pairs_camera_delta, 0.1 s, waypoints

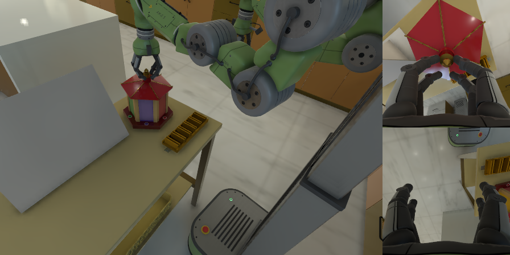R 205 -342 983, -10 72 69, -67 47 -58, 126, tips 18 -74 147, 18 74 147, -18 74 147, -18 -74 147. L -173 -209 850, -10 72 69, 92 -20 34, 24, tips 19 20 146, 18 -20 146, -18 -16 144, -18 15 145. Base. Camera 1480, 10 -71 -69

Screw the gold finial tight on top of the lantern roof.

R: position x=-1 y=+0 z=+0 rotation rx=+0.1 ry=+0.0 rz=+0.0 | L: position x=-12 y=+0 z=-2 rotation rx=-4.1 ry=+28.9 rz=+27.9 grip=-14 thumb thumb_x=+0 thumb_y=-5 thumb_z=-2 index index_x=+0 index_y=+7 index_z=-2 middle middle_x=+0 middle_y=+0 middle_z=+0 ring ring_x=+0 ring_y=-1 ring_z=+0 | base forward=+0 left=+0 turn_left=+0.0
